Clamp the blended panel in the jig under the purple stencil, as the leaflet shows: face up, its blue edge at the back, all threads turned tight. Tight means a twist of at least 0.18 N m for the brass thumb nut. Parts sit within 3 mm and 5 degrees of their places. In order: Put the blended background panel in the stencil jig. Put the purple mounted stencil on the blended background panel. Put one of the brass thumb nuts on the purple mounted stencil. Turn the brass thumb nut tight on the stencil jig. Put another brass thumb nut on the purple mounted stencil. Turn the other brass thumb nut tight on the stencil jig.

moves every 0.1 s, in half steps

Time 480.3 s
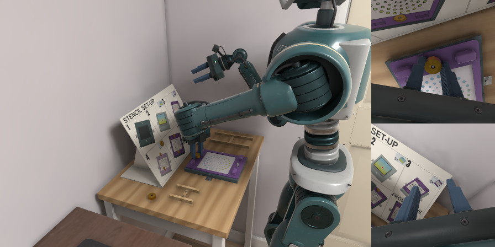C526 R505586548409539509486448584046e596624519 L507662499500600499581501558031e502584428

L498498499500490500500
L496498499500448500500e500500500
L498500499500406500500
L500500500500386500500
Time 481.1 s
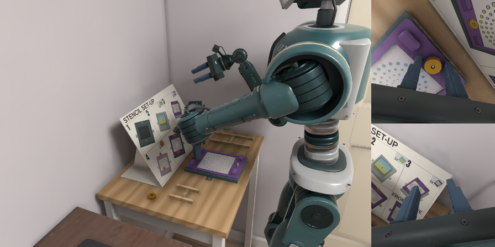C526 R505586548409539509486448584046e596624519 L507662499501600499469501595037e504588427

L498500499499380502500
L500500500500380500500
L501500503500380500500
L500500500500380500500
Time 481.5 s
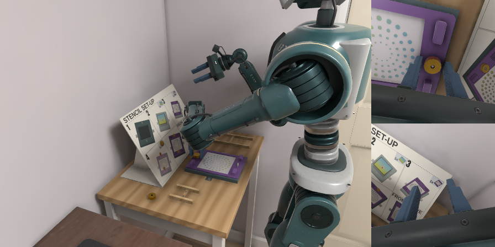C526 R505586548409539509486448584046e596624519 L507662499501600499406501534037e507593426

L500500500500382500500e511518498
L500500500500382500500
L500500500500380500500
L500500500500380500500
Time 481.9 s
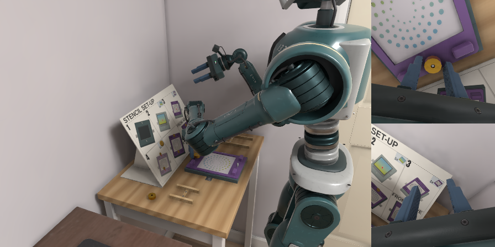C526 R505586548409539509486448584046e596624519 L507662499501600499415500448037e510598425

L500500500500380500500e519520500
L500500500500380500500
L502500501499380502500
L502502501499380502500
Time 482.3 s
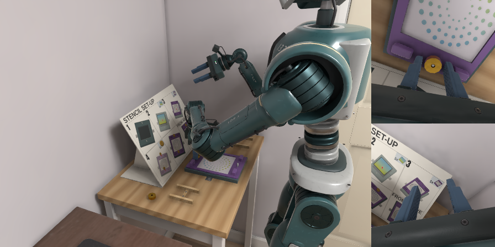C526 R505586548409539509486448584046e596624519 L507662499500600499488499401037e515602425

L500502500500382500500e523520501
L500500500500382500500
L500500500500380500500
L500500500501380503500
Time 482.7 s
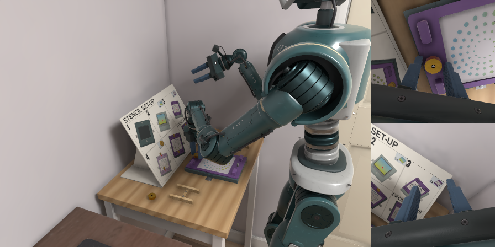C526 R505586548409539509486448584046e596624519 L507662499501600498570498429037e521607426

L500500500499388502500e528516505
L500500500500430500500
L500500500500476500500
hold
